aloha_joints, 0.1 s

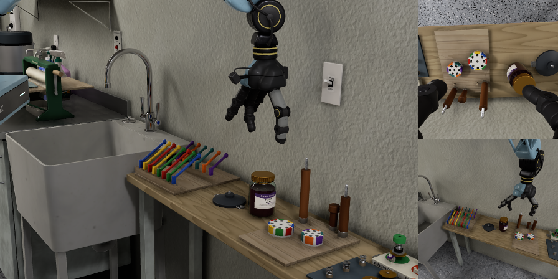R joints 14 43 13 87 -11 50 -112, 819 -64 283, 3 1 -100, -41 91 0, 104, tips 0 -69 176, 30 124 158, 0 58 178, -30 124 158. Torso joints 602. Camera 579 -1423 612, 7 96 -25, 100 -7 1
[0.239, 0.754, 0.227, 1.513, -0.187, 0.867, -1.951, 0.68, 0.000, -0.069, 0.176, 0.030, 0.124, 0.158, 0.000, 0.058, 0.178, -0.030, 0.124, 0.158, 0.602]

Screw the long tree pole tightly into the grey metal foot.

[0.241, 0.832, 0.276, 1.378, -0.221, 0.911, -2.081, 0.56, 0.000, -0.060, 0.176, 0.030, 0.125, 0.157, 0.000, 0.046, 0.178, -0.030, 0.125, 0.157, 0.602]
